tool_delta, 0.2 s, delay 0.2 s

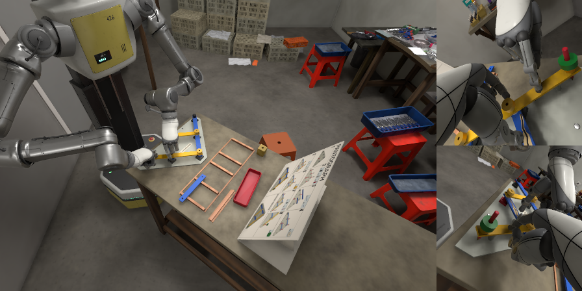R -281 773 548, 2 100 4, 58 -5 81, 0, tips 27 86 102, 31 119 131, 5 44 70, -11 41 64. L -194 761 637, 0 100 0, -15 0 99, 39, tips 12 -13 134, 16 -91 135, 7 -47 80, -11 -44 71. Base. Camera 822, 2 75 66, 100 -3 0

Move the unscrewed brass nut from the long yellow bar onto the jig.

R500497508506499500500t500500500i497488504m500500499r500500500 L498494499500500500499t500501500i500503500m501500500r500501500 B500500500
